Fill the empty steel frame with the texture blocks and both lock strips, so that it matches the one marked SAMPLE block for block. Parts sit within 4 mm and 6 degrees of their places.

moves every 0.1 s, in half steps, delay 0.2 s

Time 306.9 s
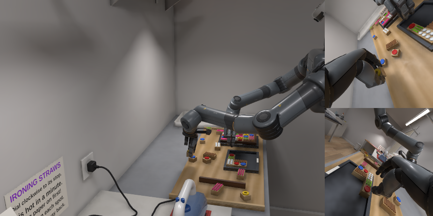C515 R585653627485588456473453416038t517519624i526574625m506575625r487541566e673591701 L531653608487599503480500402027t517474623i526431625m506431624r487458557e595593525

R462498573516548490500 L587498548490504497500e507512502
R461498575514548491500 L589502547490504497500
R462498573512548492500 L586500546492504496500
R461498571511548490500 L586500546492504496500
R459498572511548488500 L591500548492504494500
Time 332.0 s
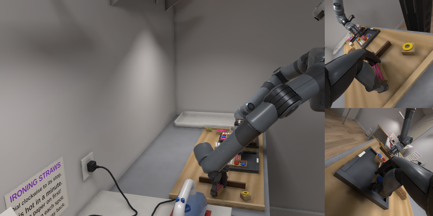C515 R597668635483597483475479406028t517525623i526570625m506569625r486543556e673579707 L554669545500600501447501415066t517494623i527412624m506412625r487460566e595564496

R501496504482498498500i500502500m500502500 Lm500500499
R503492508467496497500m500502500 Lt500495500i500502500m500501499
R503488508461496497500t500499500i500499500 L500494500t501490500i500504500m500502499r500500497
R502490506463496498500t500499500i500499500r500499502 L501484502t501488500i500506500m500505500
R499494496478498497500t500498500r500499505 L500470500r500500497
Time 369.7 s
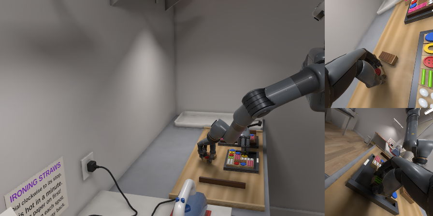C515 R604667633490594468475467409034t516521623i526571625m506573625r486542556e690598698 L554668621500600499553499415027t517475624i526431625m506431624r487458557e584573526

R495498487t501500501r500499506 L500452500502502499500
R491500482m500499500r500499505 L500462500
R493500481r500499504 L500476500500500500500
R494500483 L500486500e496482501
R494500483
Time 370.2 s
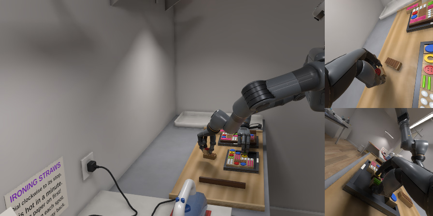C515 R604665632486588455477453415036t516521623i526573625m506574625r487541563e692601695 L554657621500600500552500414027t517474624i526431625m506431624r486458557e583564523

R495502487
R497500491
hold
hold
R503498503
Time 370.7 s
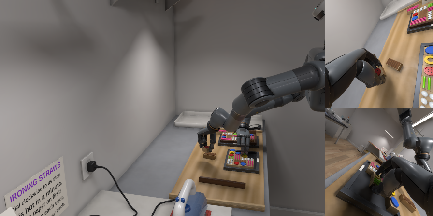C515 R603665628487588455476453415036t517520624i526573625m506573625r487540566e690602694 L554655621500600500552500415027t517474624i526431625m506431624r486458557e582562523

R505496507t499502499e503492508
R505488509e504488511
R505478507t500500499r500500501
R504468505t500499500
R503460503
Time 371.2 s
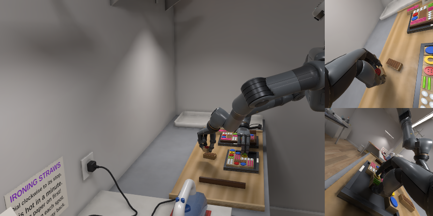C515 R603664629487588455476453415035t516521623i526573625m506573625r487540566e691601695 L554655621500600500552500415027t517474624i526431625m506431624r486458557e582562523

R503462501
R502470499
R500480500
R500488500
hold
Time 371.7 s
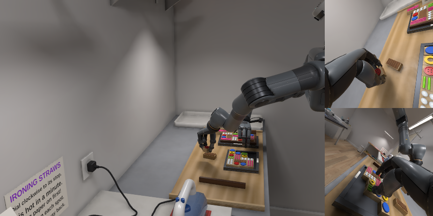C515 R604655629487588455476453415036t516520623i526573625m506573625r487540567e693597698 L554655621500600500552500415027t517474624i526431625m506431624r486458557e582562523

hold
hold
R499486509502504499500t500495501i500505500m500506500 L513494502499506498500
R497472522504512499500t500489500i501511500m500511500 L530488502497512499500
R495468546506524498500t500484500i501515500m500516500 L554488504495522498500
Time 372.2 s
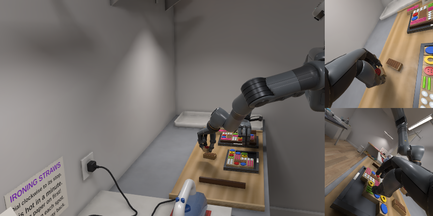C515 R604653630487588455476453415036t516520623i526573625m506573625r487540567e693596699 L554655621501600500552499414027t517474624i526431625m506431624r486458557e582562523

R491472571509536497500t500485500i501515500m500515500 L573492504494530496500
R488478591513546493500e543438532 L589494507494538494500
R485486601514552491500 L602498507492542494500
R482494606514556491500 L606500507490544495500e491460539
R483500608511556490500e518466509 L606500507488544496500t500490498m500504500e490458550
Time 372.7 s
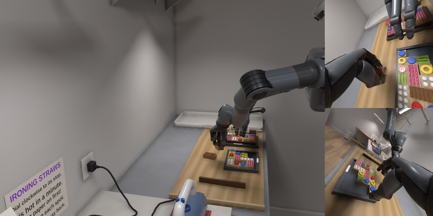C515 R601646648478593469448462423073t516502624i528592625m506592625r487540567e702586705 L573652622503600495527494404027t517474624i526431625m506431624r486458557e581555525

R483500608509556490500e526466508 L607500509489544498500e493462560
R483498608509558488500e527488497 L606504507489542498500e497466563
R483498608508556487500e526522484 L593508505490538497500e498478562
R481502608507556485500 L578514504493532498500e502492554
R479502609507558485500 L554520502496522499500e503500545
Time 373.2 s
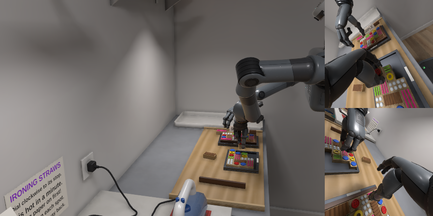C515 R596645678478597489413476458074t516501624i528592625m506592625r487540567e709575708 L601653623501599484487484402027t516474624i526431625m506430625r486458557e579546538

R480502611505558483500 L532520501496514499500e502508529
R480508613503558484500e490524489 L516516503e501512515
R479518609501556485500e465542485 L506512500e500510506
R483530595499548485500 L502504499
R486540575498538488500
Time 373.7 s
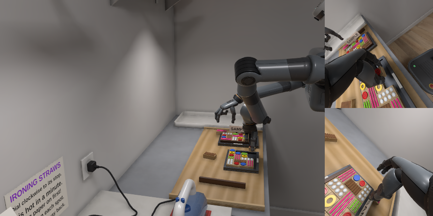C515 R591646708490600501401490508074t516501624i528592625m506592625r487540567e709585704 L612657623498598480472480406027t516474624i526431625m506430625r486458557e580547547

R490540550499526492500 L500500500
R495536527501516496500
R500526511501508497500
R501516504
hold
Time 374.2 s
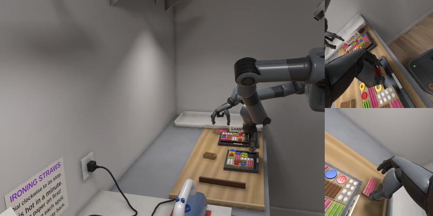C515 R589655724499600501406499534074t516501624i528592625m506592625r487540567e700593701 L612658623499598480472480406027t516474624i526431625m506430625r486458557e580547548

hold
hold
R502512499 L497512491503500503500
R502526499501500497500 L496524482505500507500t502491498i500506499m500505498
R504536499 L497530486504500505500
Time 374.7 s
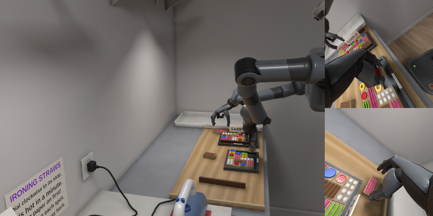C515 R589657724499600501406499534074t516501624i528592625m506592625r487540567e700594700 L612658623498598480472481406027t516474624i526431625m506430625r486458557e580547548

R504540499501498497500 L499532496
R503540501 L498530501
R501534502 L499522503
R500524500 L494514502
R500512500t500501500i500499500m500498500 L488506502t501493498i500504499m500503499
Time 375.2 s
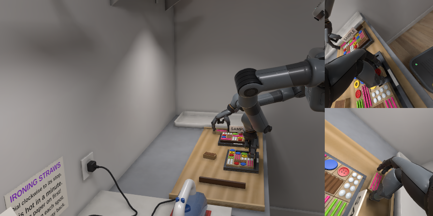C515 R590667724501600502406500533074t516501624i528592625m506592625r487540567e698597698 L611666621496598482472482406027t517475624i526431625m506431625r486458557e580557543

Rt500506500i499493500m500492500 L490502501t500497500i500501500m500501500
Rt500510500i499490500m500489500 Lt500501500i500499500m500499500
R500500500t500510500i499490500m500495500 L498500501t500501500m500499500
Rt500502500i500497500m500495500 Lt500502500i500498500m500498500
Rt501500500i500501500m500498499 Lt500502500i500497500m500497500
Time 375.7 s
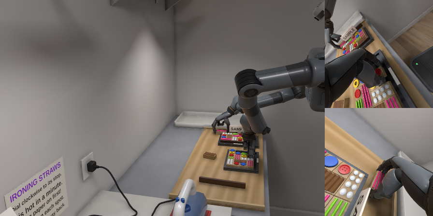C515 R590669724501600502406500533061t516507624i527585625m506585625r487540567e697599697 L610668622496598483472482406030t517476624i526430625m506430625r486458557e580558544

Rt501504500i500499500m500496499r500500498 Lt500503500m500496500
Rt501510500i500497500m500495499r500500497 Lt500502500m500496500
hold
Rt500510499i500496499m500494499r500500497 Lm500498500
Ri500495499r500500497
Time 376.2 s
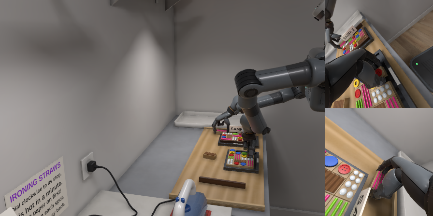C515 R590669724501600502406500533060t517507624i527585625m506584625r487540565e697599697 L610668622496598483472482406035t517478624i526427625m506427625r486458557e580558544

Rt500510499 Lt500502500
Ri500496500r500500497 L501500502496500501500
R500494500 L503496508481500507500
R500484500 L506490511465500510500
R501470502r500501498 L507488513460500512500t500501500
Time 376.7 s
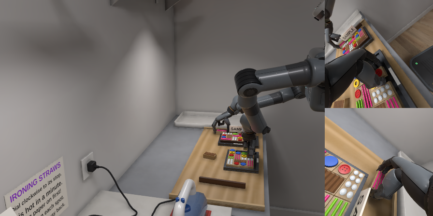C515 R590669724501600502406500533059t516508623i527584624m506583624r487540560e697599697 L610667622495598480472479406036t517479624i526427625m506425625r486458557e580557545

R503458501 L506490511463500511500t500499500m500501500
R502452499 L503492497477500506500t500499500e526464561
R499452496r500501498 L499496485e508482516
R498460494 L495500480m500501500r500501504e499494496
R499474496 L493502479m500501500r500501505
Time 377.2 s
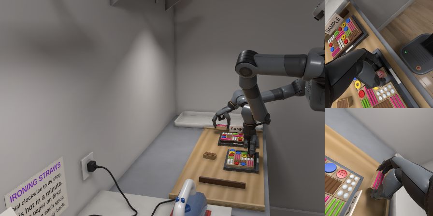C515 R590660724501600502406500533059t516508623i527584624m506583624r487541558e699596699 L610665622487587453475452416036t517479624i526427625m506426625r486458557e586543570

R501486502 L494500483r500501505
L495498487m500501500r500501505
L496500489r500501504
L497500491
hold
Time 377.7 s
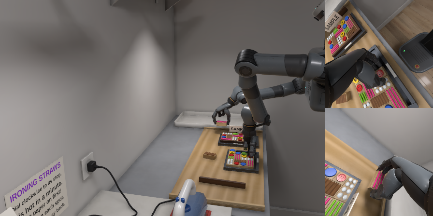C515 R590655724501600502406500533059t516508623i527584624m506583624r487542557e700593701 L609665618487588454475452416036t517479624i526427625m506427625r487459563e585542568

hold
L503500501i500502500m500502500
L504496505
L505488507i500502499
L506478506
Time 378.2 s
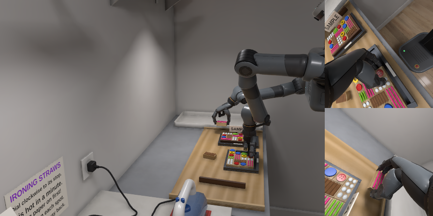C515 R590655724501600502406500533059t516508623i527584624m506583624r487542557e700593701 L609665617487588454475452416036t517479624i526426625m506426625r487460565e585541567

L506466504r500500501
L503460503i500499500
L501462502r500500501
L500468500
L500480500e504478501
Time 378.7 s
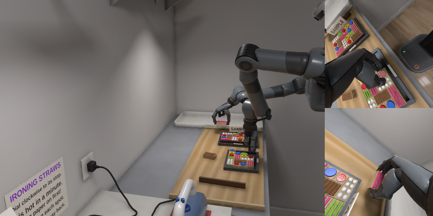C515 R590655724501600502406500533059t516508623i527584624m506583624r487542557e700593701 L610657619487588454475452416035t517479624i526428624m506428625r487460566e585536567

L500490500
hold
L500498500
hold
hold
R501482496 L485494501504502499500t500503500i500497501m500497500
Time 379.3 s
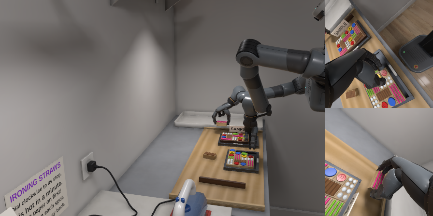C515 R590655724501600502406500533059t516508623i527584624m506583624r487542557e700593701 L610653619487588454475452416035t517479624i526427624m506428625r487460566e586531566

R504466486 L466486506509504497500t500504500m500496500
R507454466501500502500 L441486512515508495500i500497500
R511450441501498502500 L421492515521510493500
R516458418501498502500 L404496517525512491500
R521470402501498502500 L391496521526514491500
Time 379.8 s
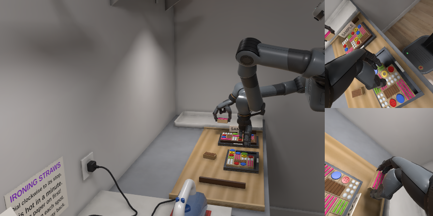C515 R591647719500600502406499533059t516508623i527584624m506583624r487542557e702592701 L600651621488592462470460413042t517482624i526424625m506424625r487460566e585530562

R522484393501496502500 L385498523528516490500
R522496388501496502500 L385500521528516488500
R523502386501496502500 L393506516525514487500
R523502386501496504500 L411514512521512488500
R524502388e508530470 L440520510516508492500
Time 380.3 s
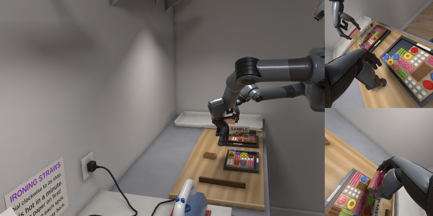C515 R597641691497600503405496531059t516508623i527584624m506583624r487542557e710595697 L571651629495599488456487411043t517483624i526424625m506424625r487460566e579546545

R525502390501498502500e502530470 L463522509509506497500
R525502390501496504500e499532466 L480518505504504501500
R524504388501496504500 L492512503
R522516388501496502500 L498506501
R522532395501496502500
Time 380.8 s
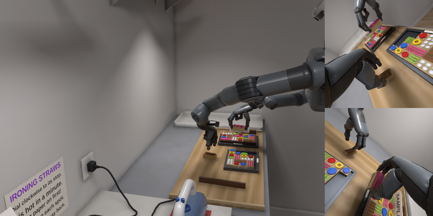C515 R603642661493600505404492528059t516508623i527584624m506583624r487542557e712604688 L559656631500600499450499413043t517483624i526424625m506424625r487460566e581564545

R517548416 L499500498
R512556438499498503500
R509550465
R505540483e502502493
R502528493
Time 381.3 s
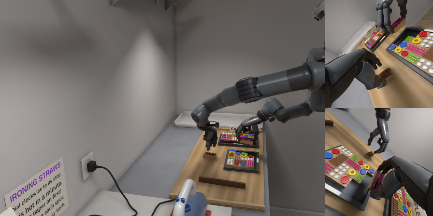C515 R607651639491599506404490526059t516508623i527584624m506583624r487542557e712613676 L559656631500600499450499413043t517483624i526424625m506424625r487460566e581564545

R499516498
R500508500
hold
hold
R494510502 L501512504502500499500
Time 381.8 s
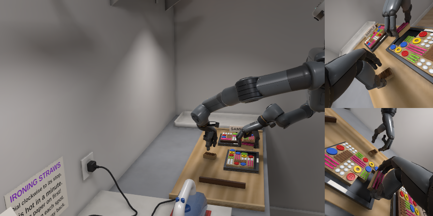C515 R608658636491599505404490526059t516508623i527584624m506583624r487542557e713613675 L559656631500600499450498413043t517483624i526424624m506424625r487460566e581564545

R491520503499502503500 L502524506
R492528501 L504536505
R497532499 L501542504e509526520
R500528500 L503540503502500499500e509524520
R500522500 L503532501
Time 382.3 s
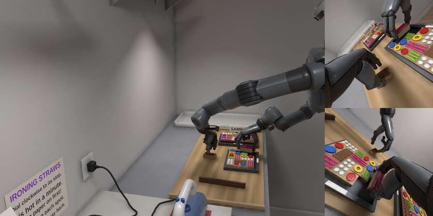C515 R606663636490599504404489527059t516508623i527584624m506583624r487542557e712614674 L559662632500600499450499413043t517483624i526424625m506424625r487460566e582568547

R498514494 L500522500
R499508490 L500512500
hold
L500500500
Rt500507500i500497500m500495499r500501500 L500500500t500496500i500502500m500503500
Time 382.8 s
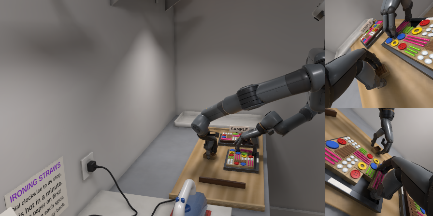C515 R606667635490599504404489527059t516508623i527584624m506583624r487542557e712615672 L559668633500600500450500413043t517483624i526424624m506424625r487460566e585573551

Rt500502500i500499500m500498500 Lt500490500i499508500m500509500
Rt500499500i500501500m500501500r500499500 Lt500498500i500503500m500503500
Rt500499500i500502500r500499500 L500500500t500494499i500502500m500502499r500500499
Rt500498500i500502500m500502500 Lt500491498i500504499m500504498r500500497
Rt500498500i500503500m500503500 Lt501488497i500505499m500506498
Rt500497500i500503500m500504500 Lt501491498m500505499r500500497
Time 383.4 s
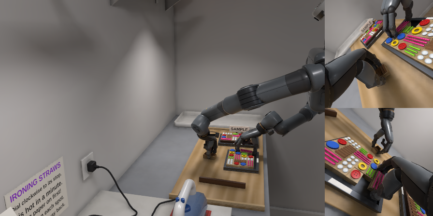C515 R606667635490599504404489527061t516506623i527585625m506584625r487542557e712615672 L559669633500600500450500413032t517477624i526429625m506429625r487460566e585573551

Rt500498500r500500502 Lr500500497
R500500500t501499500r500499505
Rt501501500r500499507 Lr500500497
R501500502501500502500r500499506 Lr500500497
R503496501502500512500r500500505 L500494500
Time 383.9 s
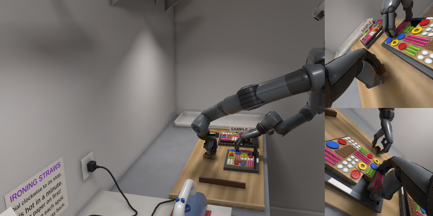C515 R606667635490599504404489527068t516504623i527588625m506589625r487541558e712615672 L559669633500600500450500413028t517474623i526429624m506430624r487460561e585573551

R505490502505500521500 L500484500
R509488501506500523500r500500502 L500468500r500499498
R507490502505500521500 L502456499
R497496503505500513500 L500450500
R486498503e489500506 L498452501r500499499
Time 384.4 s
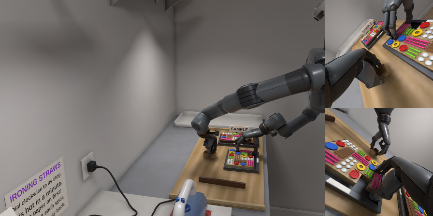C515 R606665636478597508406477526067t517504623i527589625m506589624r487540566e717614671 L559665633500600500450500413028t517474623i526429624m506430624r487459558e584571549

R482500502 L498464501
R482502504 L500476500
R482500504 L500486500
R482498504
R488498502
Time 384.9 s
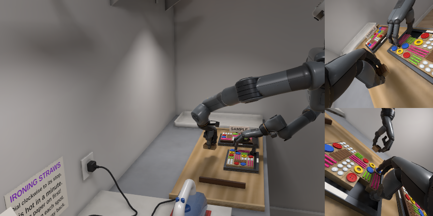C515 R603665637472596510408471526067t517505623i527589625m506589624r487540566e715614672 L559655633500600500450500413028t517474623i526429624m506430624r487458556e581564545

R492500501
hold
hold
R504498501t500502501
R508496499t500503501
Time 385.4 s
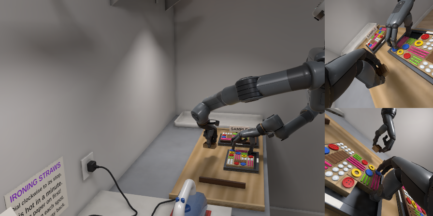C515 R600665637472596510408471526069t517503623i527589625m506589624r487540566e713615672 L559654633500600500450500413028t517474623i526429624m506430624r487458556e581564545

R510488499
R509478501t500501500
R506468500
R504460501
R503462501t500499500
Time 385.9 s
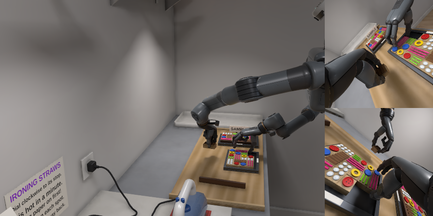C515 R602662637472596509408471526066t517506624i527589625m506589624r487540566e715614672 L559654633500600500450500413028t517474623i526429624m506430624r487458556e581564545

R500470500
R500480500
R500488500e494498508
Le499492503
L500498500
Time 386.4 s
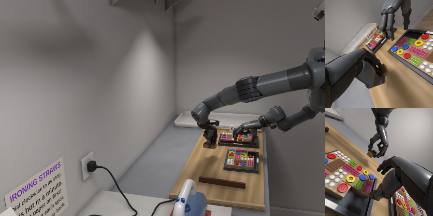C515 R603653637472596509408471526067t517505624i527589625m506589624r487540566e716613673 L559654633500600500450500413028t517474623i526429624m506430624r487458556e581564545

R499500498500498500500
hold
hold
Le503518490
Le507536483
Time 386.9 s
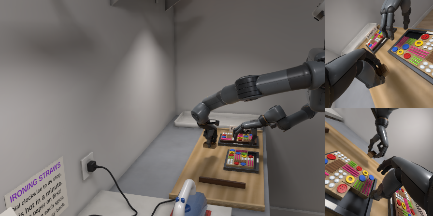C515 R602653637472596509408471525067t517505624i527589625m506589624r487540566e715613674 L559653633500600500450500413028t517474623i526429624m506430624r487458556e581563545

Le510544481
L499500498e513544483
Ri500498500m500499500 Le514546486
R503490508500498500500t500505500i499493500m500493500 L506496498500494500500
R506478517499492498500t500511500i499487500m500488500 L516488498502486499500e503508467
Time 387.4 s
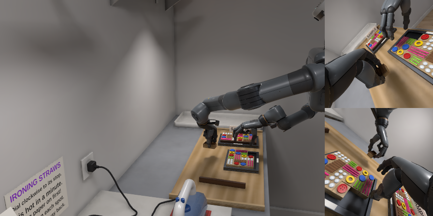C515 R602653637472596509408471525067t517505624i527589625m506589624r487540566e715613674 L559653633500600500450500414028t517474623i526429624m506430624r487458556e583572542

R513472538499482496500i499488500m500488500 L527484499506474498500e500498451
R521472560498470494500t500510500i499488500m500488500 L540486499508464497500
R527478575499462492500t500509500i499488500m500488500 L548492498508456499500
R529484583499458492500t500509500i500495500m500493500 L552496499510454499500
R530490585499458492500t500510500i500495500m500495500 L556498497512454498500
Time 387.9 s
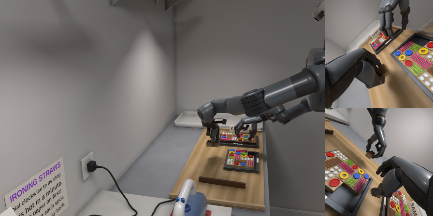C515 R605648645474596505404473513043t517515624i526575625m506576625r487540566e718603686 L565651633501600503466504406028t517474623i526429624m506430624r487458556e584574531

R527494582501458491500t500502500 L556500497512454498500
R526496580501458491500t500501500i500499500 L556500495513454500500
R521496567502466493500t500501500i500499500 L543500495511460500500
R516498552502474495500t500506498i500498499m500498499 L531502498509470501500
R513500542501478496500t500502500i500499500m500499500 L525502500505476502500
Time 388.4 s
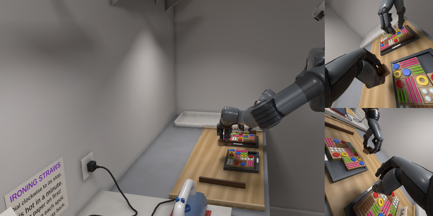C515 R613645667482598496405481474026t517524624i525566625m506567625r487540566e719566708 L580650632499599513509513401028t517474623i526429624m506430624r487458556e592584516

R513502542501480496500t500504499i500498500m500498500 L525502500504476501500
R513500542502480495500t501506499i500497500m500497499r500500498 L525502498504476501500
R512498540503480497500t500500501i500501500m500501500r500500501 L527502497505478502500
R513496542501482497500t500499500i500501500m500501500r500500501e475464502 L527502497505478502500t500492499m500505499r500499500
R516498539501480496500e490482501 L527502499505478502500
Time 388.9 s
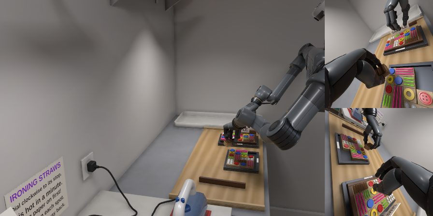C515 R617646679487599494413486453019t517529623i525564624m506565624r487540566e710546712 L588650632495598518533519407028t517474623i526429624m506430624r487458556e606599512

R518502540502478495500t500499500e490492501 L528502501503476503500
R516504541502478495500 L530502500503476503500
R520502557504470494500 L540502499506468506500e572544511
R529500581506458494500 L556502497509454507500e598556521
R534502596507450491500 L569502497510444509500e616554534
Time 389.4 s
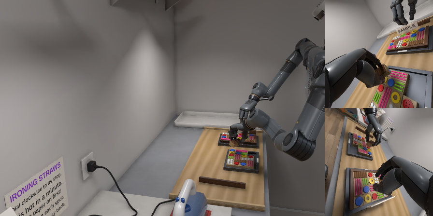C515 R621645690491599494423489437021t517528623i525565624m506566624r487540567e706540712 L595650632489597521552523418028t517474623i526429624m506430624r486457556e620610512

R537510599507448491500 L572506500508442510500e613542545
R532522591508452493500 L565510503506448511500e595528547
R524530574507460495500 L556514502506456511500e573518546
R515534550506472498500 L542516500505466507500e551512537
R508530529504482499500 L530518500502476506500
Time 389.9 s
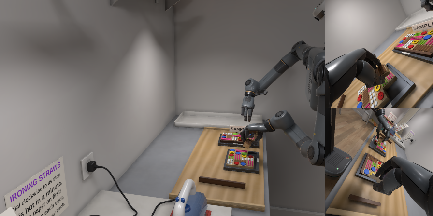C515 R631647715499600499457498410021t517528624i525565624m506566624r487540567e700545714 L610651631471594518581534453028t517474623i526429624m506430624r486457556e648622521

R503524514 L519516500501484504500
R500516506502496499500 L510512499
R500508500 L504508499
R499502498 L500504500
hold
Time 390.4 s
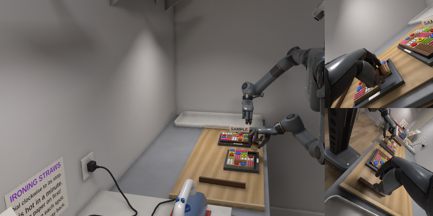C515 R633655723500600501471501404021t517528624i525565624m506566624r487540567e695552715 L617655631464592514588539472028t517474623i526429624m506430624r486457556e657624527

hold
R504512501 L498510501498500501500
R506526500 L498520501497502499500
R506540498498498501500 L497526499497502499500
R506546498 L499530496
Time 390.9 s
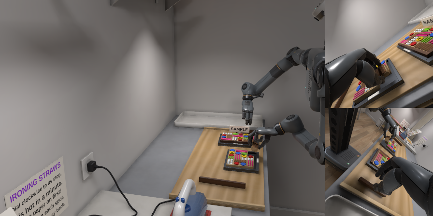C515 R633656723500600501472502404021t517528624i525565624m506566624r487540567e695553715 L617656631464592513588539471028t517474623i526429624m506430624r486457556e656624528

R504542499 L499528496
R502534499 L499524498
R500524500 L498514494
R500514500 L499508490
L499508490500500500500i500505500m500506498
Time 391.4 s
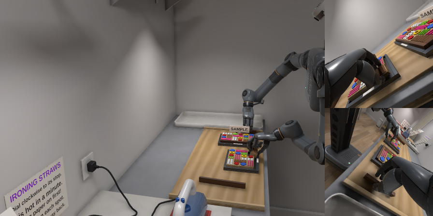C515 R635666723500600500472500404021t517528624i525565624m506566624r487540567e692560714 L617663631464593513588538470028t517474623i526429624m506430624r486457556e656624527

R499502498 L498506494
R499500498
Rt500503500i500498500m500498500 Lt499495499i500505499m500505498
Rt500505500i500496500m500496500 Lt500498500i500501500m500502500
Ri500496500m500496500 L499508498t500501500i500499500m500499500
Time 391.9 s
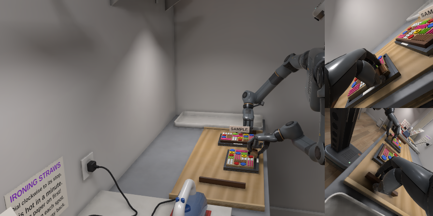C515 R635669722500600501472501404021t517528624i525565624m506566624r487540567e691562714 L617664630464592513587538470027t518473623i526429625m506430625r486457556e656624526

Rt500505500i500496500m500496500 Li500498500m500499500
Rt500504500i500496500m500496500 Lt500503500i500498500m500498500
Rt500504500i500496500m500496500
Rt500499500i500499500m500495500 Lt500504501
Rt500503499i500499500m500500499 Lt500505501
